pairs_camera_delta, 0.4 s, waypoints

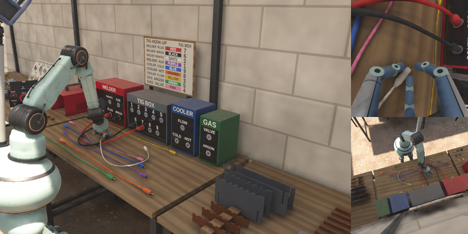R -445 95 2009, -1 48 88, 87 -43 25, 26, tips 0 -21 146, 17 10 146, -19 11 146. Base. Camera 782, 1 -94 -33

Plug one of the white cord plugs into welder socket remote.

position x=+6 y=+8 z=-22 rotation rx=+0.0 ry=-0.1 rz=+0.0 grip=+2 thumb thumb_x=+0 thumb_y=-1 thumb_z=+0 index index_x=+1 index_y=+1 index_z=+0 middle middle_x=+0 middle_y=+0 middle_z=+0 | base forward=+0 left=+0 turn_left=+0.0
